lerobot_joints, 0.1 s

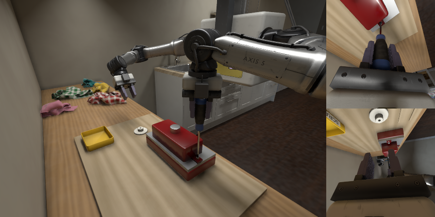R joints 70 66 -78 114 112 -58 -52, 456 -228 175, 0 67 -74, -100 0 0, 34. L joints 79 48 -72 122 89 -102 116, 431 195 232, -1 0 -100, -68 73 0, 29. Torso joints 382. Base. Camera 750 484 427, -52 -76 -40, -82 57 -3
{"right_j1.pos": 69.7, "right_j2.pos": 65.6, "right_j3.pos": -77.9, "right_j4.pos": 113.8, "right_j5.pos": 111.7, "right_j6.pos": -58.2, "right_j7.pos": -52.3, "right_grip.pos": 36, "left_j1.pos": 78.7, "left_j2.pos": 47.8, "left_j3.pos": -71.8, "left_j4.pos": 122.3, "left_j5.pos": 89.4, "left_j6.pos": -102.2, "left_j7.pos": 116.3, "left_grip.pos": 31, "t1.pos": 382.4, "forward.pos": 0.0, "left.pos": 0.0, "turn_left.pos": 0.0}

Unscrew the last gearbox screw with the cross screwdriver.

{"right_j1.pos": 69.8, "right_j2.pos": 65.6, "right_j3.pos": -77.9, "right_j4.pos": 113.8, "right_j5.pos": 111.7, "right_j6.pos": -58.2, "right_j7.pos": -52.2, "right_grip.pos": 36, "left_j1.pos": 77.9, "left_j2.pos": 47.7, "left_j3.pos": -71.3, "left_j4.pos": 122.5, "left_j5.pos": 88.2, "left_j6.pos": -102.6, "left_j7.pos": 148.2, "left_grip.pos": 0, "t1.pos": 382.1, "forward.pos": 0.0, "left.pos": 0.0, "turn_left.pos": 0.0}
